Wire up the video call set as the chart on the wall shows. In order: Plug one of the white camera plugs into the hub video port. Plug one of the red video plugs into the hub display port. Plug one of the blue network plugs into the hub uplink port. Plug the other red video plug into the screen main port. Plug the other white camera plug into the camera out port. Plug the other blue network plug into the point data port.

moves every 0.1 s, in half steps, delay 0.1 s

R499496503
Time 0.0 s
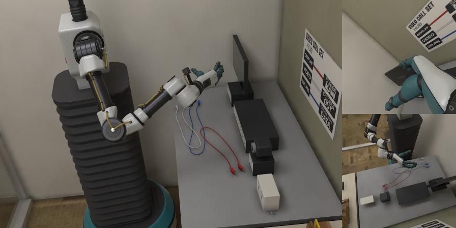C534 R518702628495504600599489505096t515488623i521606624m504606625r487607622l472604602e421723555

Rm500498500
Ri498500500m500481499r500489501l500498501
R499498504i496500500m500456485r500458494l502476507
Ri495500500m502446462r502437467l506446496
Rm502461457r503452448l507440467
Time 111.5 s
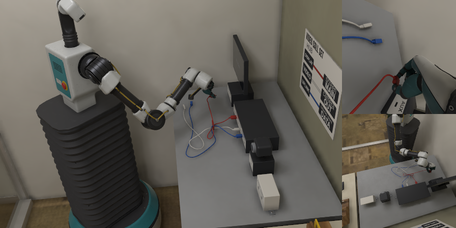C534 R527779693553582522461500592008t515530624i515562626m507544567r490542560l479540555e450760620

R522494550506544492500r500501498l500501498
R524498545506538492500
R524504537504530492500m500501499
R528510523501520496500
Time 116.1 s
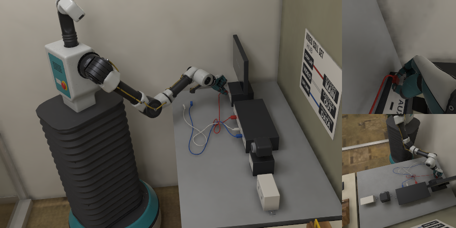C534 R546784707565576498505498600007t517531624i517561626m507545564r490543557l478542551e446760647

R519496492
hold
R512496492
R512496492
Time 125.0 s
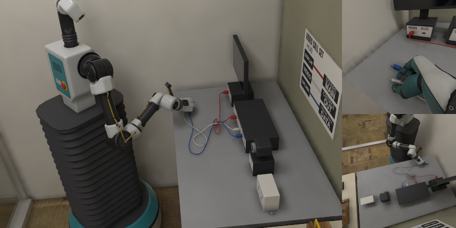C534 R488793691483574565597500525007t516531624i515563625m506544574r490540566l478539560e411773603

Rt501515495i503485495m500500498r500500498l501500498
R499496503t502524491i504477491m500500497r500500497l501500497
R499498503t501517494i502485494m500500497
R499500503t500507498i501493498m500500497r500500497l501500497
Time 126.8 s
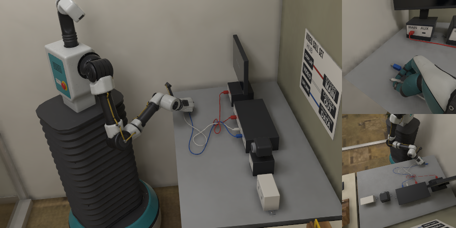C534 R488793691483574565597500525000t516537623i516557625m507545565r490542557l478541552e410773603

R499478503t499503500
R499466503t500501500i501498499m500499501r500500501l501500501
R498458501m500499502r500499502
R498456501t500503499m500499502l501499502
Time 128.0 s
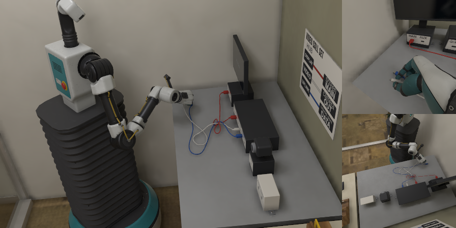C534 R488781691483574565597500525000t516537624i516557625m507544567r490541560l479540554e415771601

hold
B499498498
B496493495
R500498500 B493488491
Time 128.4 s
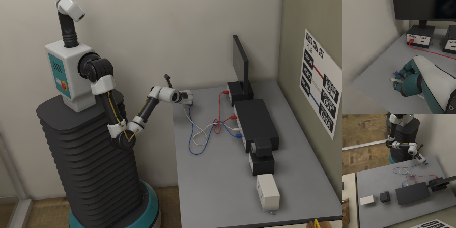C534 R488781690483574565597500525000t516537624i516557625m507544567r490541560l479540554e415771601

B490482486
B486477482
B483473478
B482469475
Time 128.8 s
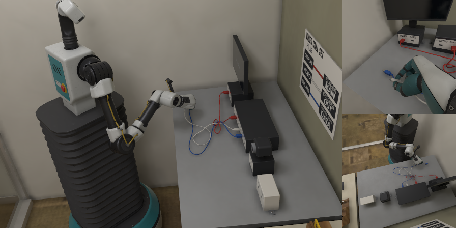C534 R491781678486574565598501521000t516537624i516557625m507544567r490541560l479540554e415771590

B480466472
B478464471
B477461469
B476460468
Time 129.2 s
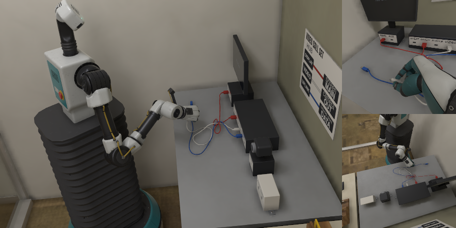C534 R495781651491574566599500513000t516537624i516557625m507544567r490541560l479540554e412771571

B476461468
B476461469
B477462470
B479465472
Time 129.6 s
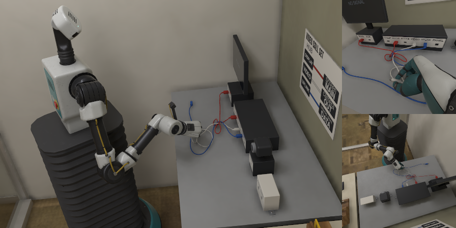C534 R497781619497574567600500504000t516537624i516557625m507544567r490541560l479540554e407771547

B480467473
B483471476
B486476481
B488480484
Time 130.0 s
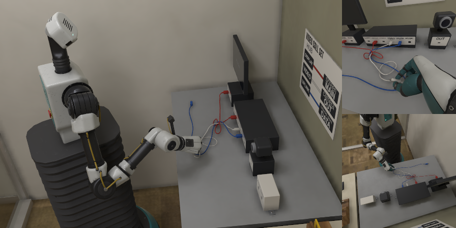C534 R497781592503574567600500496000t516537624i516557625m507544567r490541560l479540554e401771528

B491485488
B495490492
hold
hold
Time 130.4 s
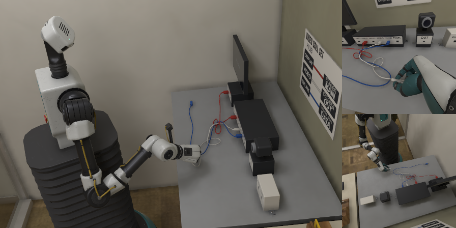C534 R496781579505574567600500492000t516537624i516557625m507544567r490541560l479540554e398771520

hold
hold
hold
hold
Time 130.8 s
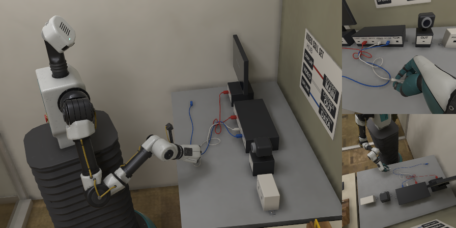C534 R496781580505574567600500492000t516537624i516557625m507544567r490541560l479540554e398771519

hold
Rt499502500
hold
hold
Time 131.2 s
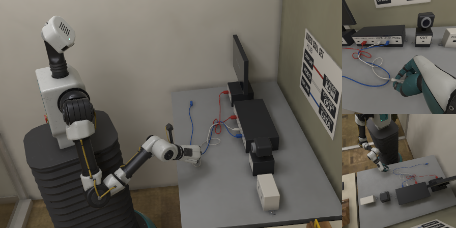C534 R496781579505574567600500492000t516537624i516557625m507544567r490541560l479540554e398771519

hold
R506494498506504505500
R513488494509510510500
R522482489516516518500
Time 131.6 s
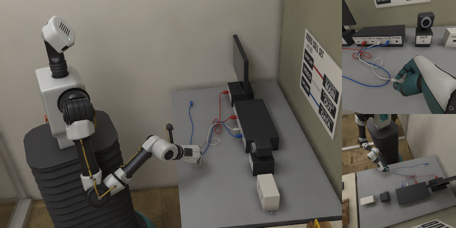C534 R496781579505573568600502491000t515537624i516557625m507544567r490541560l479540554e399771518

R527480485524520522500
R532482482527524527500
R533484479528528529500t501503499i501496499
R536484481530528530500
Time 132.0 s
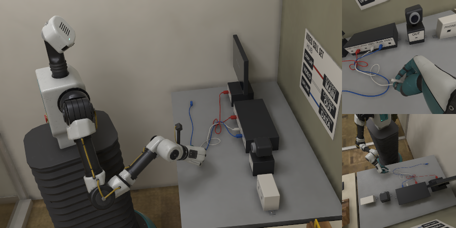C534 R502778577504563578596520479000t515537624i516557625m507544567r490541560l479540554e405767511

R534486481530528530500
R536488481530528530500
R536490481530528528500
R534494481530528530500
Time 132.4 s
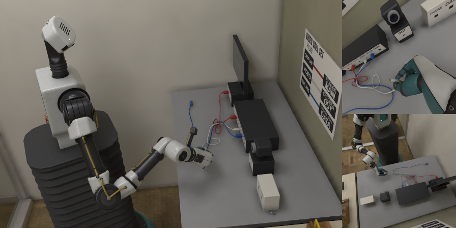C534 R510774573509546589583546468000t515537624i517557625m507544567r490541560l479540554e413761505

R532494482530528530500
R532496482530528530500
R532500482530528530500
R535500483530528530500
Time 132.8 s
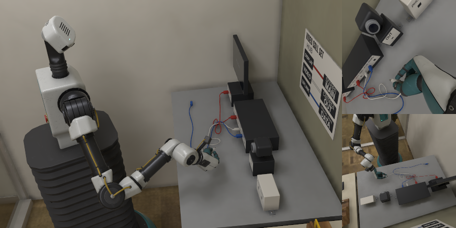C534 R518773569520528594562571466000t515537624i517557625m507544567r490541560l479540554e418757501

R533502484528528529500
R533504484530528528500
R531506484530528530500
R533506484530528530500
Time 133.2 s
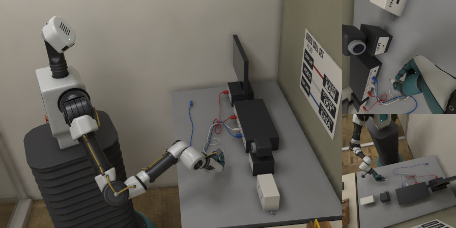C534 R526774565535513593538589473000t515537624i517557625m507544567r490541560l479540554e422756502

R531510484530528530500
R531512484530528528500
R531516486528526529500
R534520487525524526500
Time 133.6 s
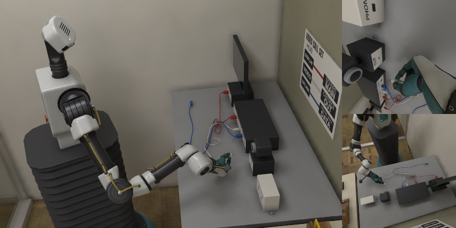C534 R534776561552503586512599489000t515537624i517557625m507544567r490541560l479540554e426755504

R532522490521520521500
R534524494515514514500
R535524498507508508500
R530520501
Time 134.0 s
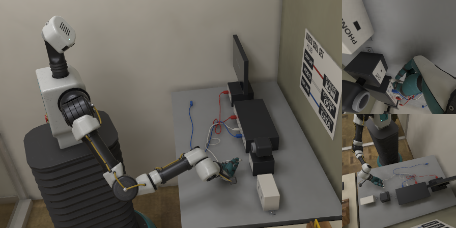C534 R542781558563499577496600505000t515537624i517557625m507544567r490541560l479540554e431756510

R524514503501500502500
R515508502
R509504501t502504499i500497499
hold
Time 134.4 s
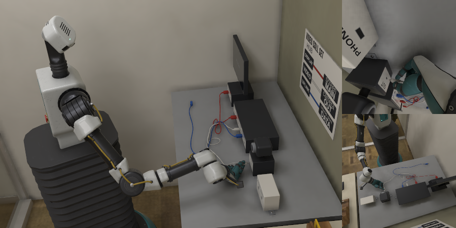C534 R548786558564499577494600506000t515537624i517557625m507544567r490541560l479540554e436756516

hold
hold
Rt500504499i500496499
hold
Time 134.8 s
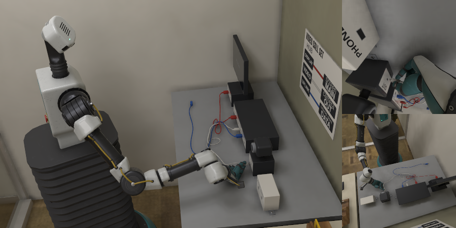C534 R548786558564499577494600506000t517537624i516557625m507544567r490541560l479540554e437756517

R500498500499500496500r500500499
R502498499496500495500
R504498499494500494500t500504499i501494498m500500499
R506498500494500494500t500505499l500501499
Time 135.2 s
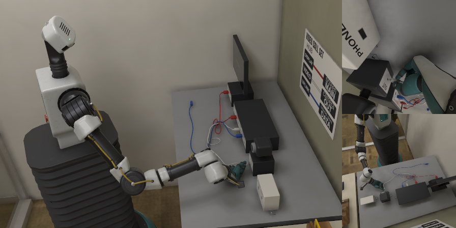C534 R549786558564500577495600504000t516537624i516557625m507544567r490541560l479540554e437756517

R507498502t500506498i501493498m500500498r500501498
R504498501l500501499
R504498501499498498500t501506498l500500499
Rm500500499
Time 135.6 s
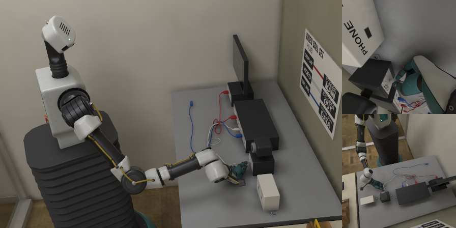C534 R550786558564501577497600501000t515538624i516557625m507544566r490542558l479541553e438756518

hold
hold
R503496501t502513496i502487495
R505494503t503522491i504478490
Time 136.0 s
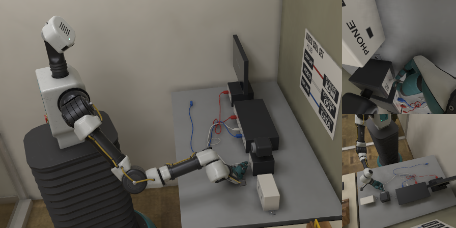C534 R550786558564501577497600501000t515538624i516556625m507544565r490542558l478541553e438756519

R507492502t504526489i505474487r499500499l500500499
R508490504i505473486m500501499
R510486505m500501498r500501498l500501499
R514484506
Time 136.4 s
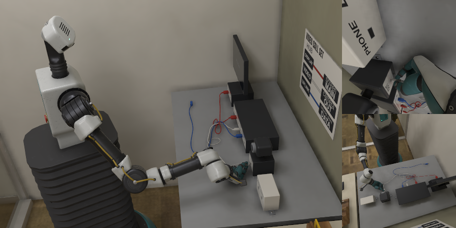C534 R551786558563502577497600501000t515540624i517556625m507545564r490542557l478541552e439756519

R516484505
R516484505
R514486506
R514484506
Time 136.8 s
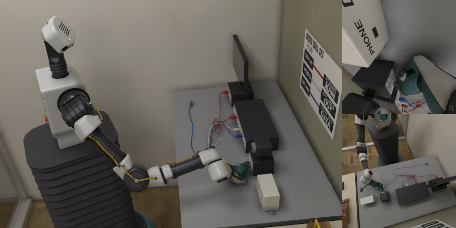C534 R552786558563502577497600501000t514540624i516556625m507545563r490543556l478542551e440755520

hold
hold
Rt507524489
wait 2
R510488505
R508490504
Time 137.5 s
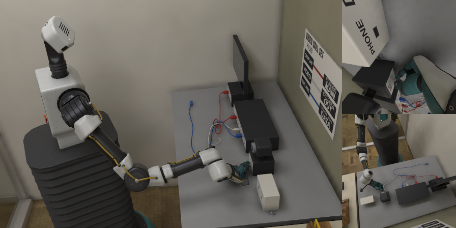C534 R553786558563502577496600501000t514540623i516557625m507545563r490543556l478542551e441755521

R505492503
R501494502500500500500
R498496501
R496498499
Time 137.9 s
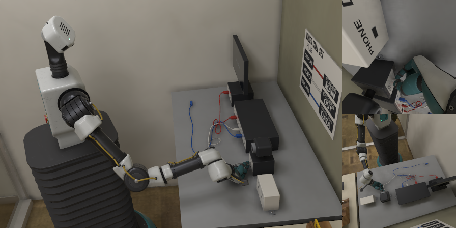C534 R552786558563502577496600501000t515540624i517556625m507545563r490543556l478542551e440755520

R496498499
R496498499
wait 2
Rt503513495i502486494
Rt499500500i500499500
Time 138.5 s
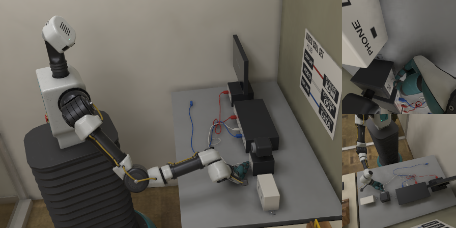C534 R552786558563501577497600501000t516539624i517556625m507545563r490543556l478542551e440755520

Rt500498500i500502500
R496496499t500497500i499504500
Rt500493500i499507500m500500502r500499502l500499501
Rt500493500m500498507r500500504l501497503
R498496501500500500500t500496500i499503500m499499506r500499504l500499503
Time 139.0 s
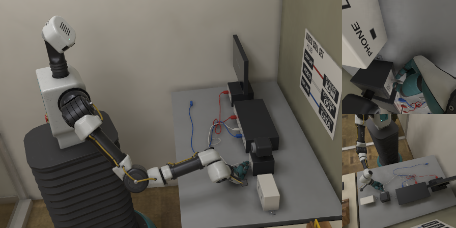C534 R552786558563502577497600501004t515534624i516560625m507545564r490543557l478542552e439755519

Rm499498507r500497504l501499505
R496496499i499502500m500499504r500497504l501499504
R492496496m500500502r500498503l501499504
R486494490m500501502r500500502l500500502
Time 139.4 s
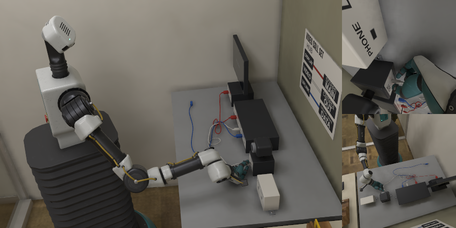C534 R552786558563502577496600501008t515530624i516563625m506542572r490540562l479539557e439755519

R482494483r500500502
R477490480496500499500i499502500l500500501
R475482479491500499500i500501500r500501501
R471470480487500500500r500501501
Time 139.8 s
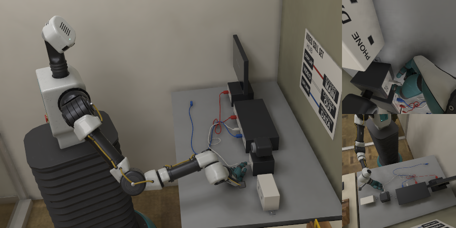C534 R549786554563503577496600499009t515530624i515565625m506543574r490539565l479539559e436755514

R467456481479500498500i500499500
R462446485472498498500
R461442489468498497500
R467446494470500499500
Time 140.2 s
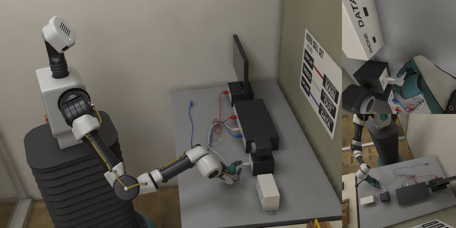C534 R542778550563514576497599485009t515530624i515564625m506543574r490540566l479539560e431753506

R476456497477500499500
R485472498483500499500
R492486500
hold
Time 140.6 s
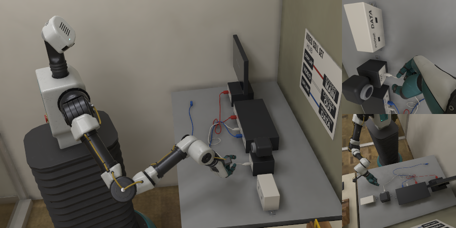C534 R537770548563527572498594467009t515530624i515564625m506543574r490540566l479539560e430751502

hold
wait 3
R498494501
hold
hold
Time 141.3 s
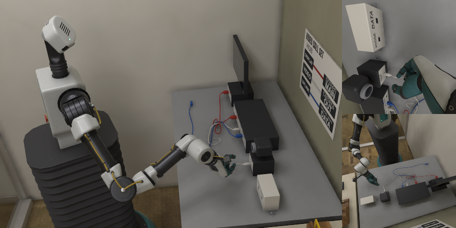C534 R536770548563527572498594466009t515530624i515564625m506543574r490540566l479539560e430751502

hold
R500494508495496497500t500496500i500504500
R505490517488492495500
R510486524482488491500
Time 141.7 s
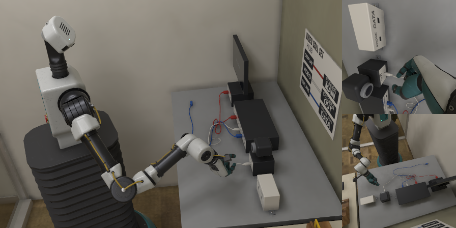C534 R537769549562528573500593464012t515528624i515566625m506543574r490540566l479539560e430752502

R511486528479486488500t500498500
R510488526480486489500t500499500
R508490520485490492500
R504492511492494496500
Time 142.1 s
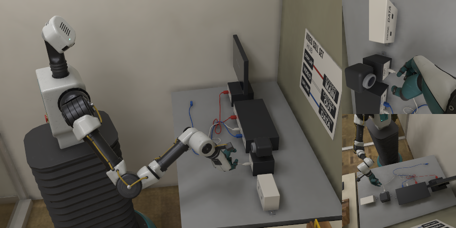C534 R539768554557534575511587452015t515525624i515568625m506543574r490540566l479539560e433756512

R499496504497498499500
hold
hold
hold
R496496501 B499500506
